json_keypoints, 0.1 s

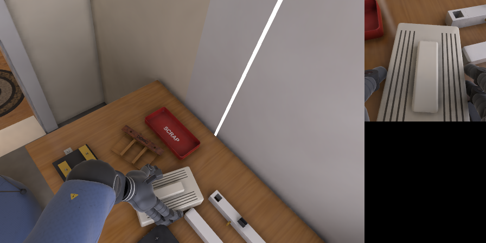R 797 -242 37, 63 7 -78, 11 -99 0, 126, tips 0 -75 178, 15 73 179, -15 74 179. Base. Camera 655 -484 784, 29 52 -80, 94 -29 15
{"arm": {"points": [721.7, -250.5, 130.2, 788.9, -169.7, 37.2, 804.5, -314.5, 36.6], "thumb": [0.0, -74.8, 177.5], "index": [15.2, 72.9, 178.7], "middle": [-15.2, 73.7, 179.0]}, "base": [0.0, 0.0, 0.000]}

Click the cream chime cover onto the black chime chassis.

{"arm": {"points": [721.4, -251.1, 125.1, 790.3, -181.8, 32.5, 803.4, -302.9, 31.8], "thumb": [0.0, -67.8, 176.7], "index": [15.2, 70.9, 177.8], "middle": [-15.2, 66.5, 178.1]}, "base": [0.0, 0.1, 0.000]}
